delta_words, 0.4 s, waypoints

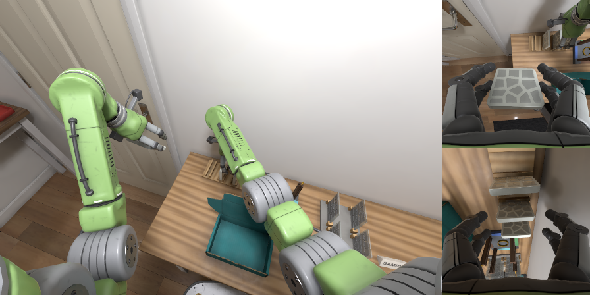R 56 702 479, 24 97 -4, 35 -5 93, 97, tips 18 -56 147, 18 57 147, -18 57 147, -18 -57 147. L -221 461 403, 17 92 37, 91 0 -41, 70, tips 18 43 147, 18 -43 146, -18 -49 146, -18 48 146. Base. Head 0 52. Camera 1655, 0 78 62, 100 0 0

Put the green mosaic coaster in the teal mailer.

R down 65 away 1 tipnear 3 close 20t500508500i500488500m500492500r500507499 L right 0 open 1t500500500i500500500m500544491r500456491 B500500500
